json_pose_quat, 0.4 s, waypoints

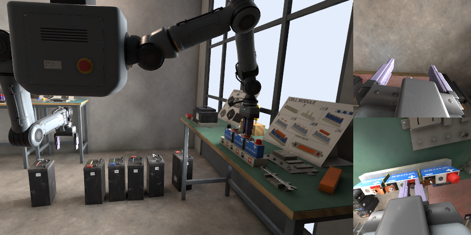R 171 -694 935, 0 0 -100, -99 -14 0, 18. L 454 259 751, 0 0 -100, 0 -100 0, 94. Base. Camera -770 -295 1175, 98 -7 -19, -6 -100 3
{"right": {"position": [0.171, -0.694, 0.935], "rotation": [0.001, 0.755, -0.656, 0.000], "gripper": 0.018}, "left": {"position": [0.454, 0.259, 0.751], "rotation": [0.000, 1.000, 0.000, 0.000], "gripper": 0.094}, "base": [0.000, 0.000, 0.000]}

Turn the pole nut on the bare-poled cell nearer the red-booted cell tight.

{"right": {"position": [0.174, -0.694, 0.942], "rotation": [0.002, 0.822, -0.569, 0.000], "gripper": 0.027}, "base": [0.001, 0.000, 0.000]}
